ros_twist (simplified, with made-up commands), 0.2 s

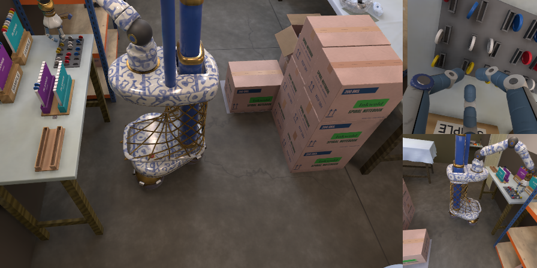R 515 -320 821, -1 0 -100, 22 98 0, 20, tips 0 -18 146, 15 9 147, -16 9 146. Base. Camera -18 1177 1915, -12 -58 -80, -99 12 6

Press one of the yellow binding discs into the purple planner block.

twist: {linear: {x: -0.001, y: 0.002, z: -0.016}, angular: {x: 0.00, y: 0.00, z: -0.02}}
gripper: {position: 0.020}
thumb: {thumb_x: 0.000, thumb_y: 0.000, thumb_z: 0.000}
index: {index_x: 0.000, index_y: 0.000, index_z: 0.000}
middle: {middle_x: 0.000, middle_y: 0.000, middle_z: 0.000}
cmd_vel: {linear: {x: 0.000, y: 0.000}, angular: {z: 0.00}}
